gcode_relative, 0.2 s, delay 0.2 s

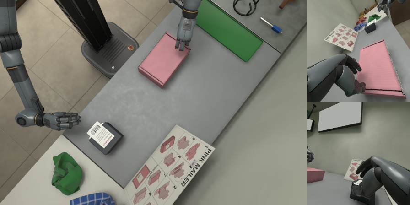R 442 -494 114, 53 68 -50, 68 0 73, 36, tips 16 21 124, 26 73 125, 6 73 125, -13 40 66. L 587 103 145, 2 -1 -100, -52 85 -1, 37, tips 17 -23 123, 26 -75 124, 6 -77 124, -13 -40 66. Base. Camera 755 -300 1011, -8 11 -99, 77 64 1

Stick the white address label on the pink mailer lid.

T1 G91 G1 X0.0 Y0.0 Z0.0 A0.0 B0.0 C0.0 S36.4
T2 G91 G1 X5.8 Y1.1 Z0.5 A-0.1 B-0.2 C-7.2 S34.7
T2 M100 (thumb) 0.4 -2.1 -0.8
T2 M100 (index) -0.3 1.1 0.6
